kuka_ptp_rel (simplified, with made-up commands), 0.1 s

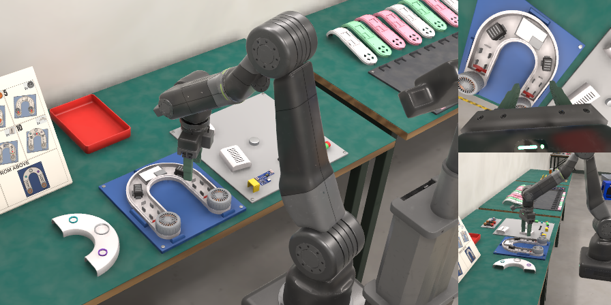R joints -12 29 98 0 53 -25, 490 24 69, 1 1 -100, 60 -80 0, 62. Torso joints 355. Base. Camera -643 893 1259, 59 -51 -62, -62 -78 6

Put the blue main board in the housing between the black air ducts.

PTP_REL {A1 3.67, A2 -0.86, A3 1.32, A4 -0.03, A5 -0.33, A6 1.92}
